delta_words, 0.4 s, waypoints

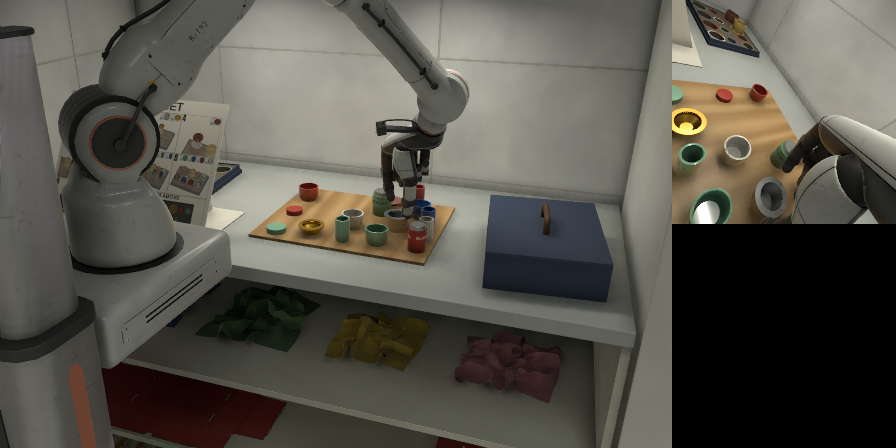R 133 506 1287, 0 100 3, -29 -3 96, 44, tips 21 21 177, 21 112 178, 9 62 105, -14 57 94, -30 55 84. Base. Camera 580, 0 40 92, 100 0 0

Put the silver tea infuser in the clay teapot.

R down 23 away 1 open 1t500500500i500500500m500500500r500500500l500500500 B500500500
